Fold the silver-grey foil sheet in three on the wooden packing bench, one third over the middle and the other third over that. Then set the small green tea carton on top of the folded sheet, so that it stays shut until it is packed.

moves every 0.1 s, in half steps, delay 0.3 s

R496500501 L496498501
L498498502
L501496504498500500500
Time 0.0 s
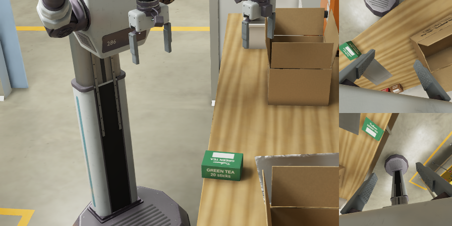C531 R470674618500600500420500440104e410601610 L556694679500600500580500561104e546608738

L508490510495502497500
L517486518491504496500
L523482527489506496500e497502546
L528480532484508497500e496506560
L529480536481512494500e493512574
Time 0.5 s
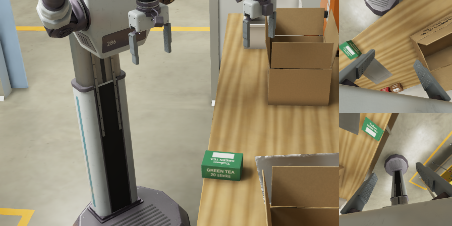C531 R470674617500600500420500440104e410601610 L557693680501600498580501560104e546608740

L531482539477514493500e495522585
L531486541475516493500e494532591
L527488538473520493500e495546595
L520496533469524492500e495560595
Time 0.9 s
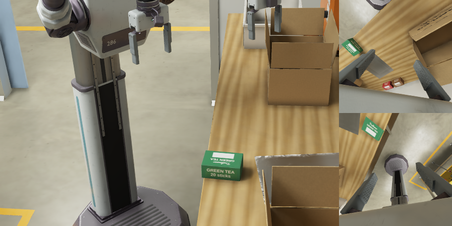C531 R470674618500600500420500439104e410601610 L564690687503599485584505554104e545611757

L514502521467528489500e498574591
L505508507465530489500e502586580
L496510491464534487500e507600565
L487510471462538484500e510606551
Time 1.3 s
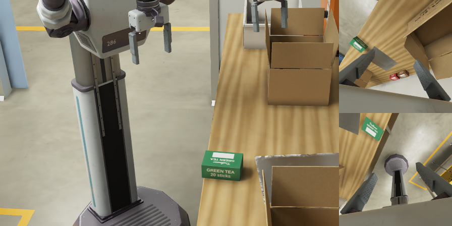C531 R470674618500600500420500439104e410601610 L568689692504595468590510541104e544618771

L479510453461542482500e514610533
L469506439461544480500e518608514
R496498499 L458498424460546478500e523610496
L450488415460548474500e529604475
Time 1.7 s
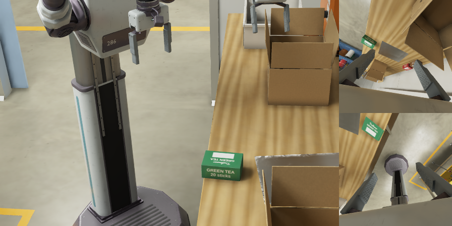C531 R470674618500600500420500439104e410601610 L567691689501582443599508513104e546641786

Re502500500 L441480407461548472500e531596459
L435474407465546471500e531586449
L429464406465544471500e533570437
L428456410467542471500e532554431
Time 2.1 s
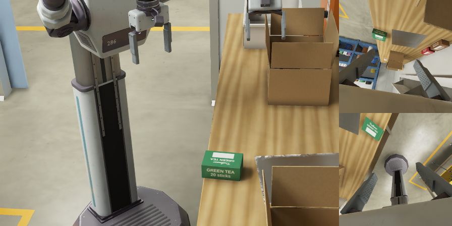C531 R470674618500600500420500440104e410601610 L559690673492566425598492482104e550661783

L428456420469538471500e528544430
L432458433473534472500e523534437
L436460444476530477500e520522439
L446466455482524480500e516514448
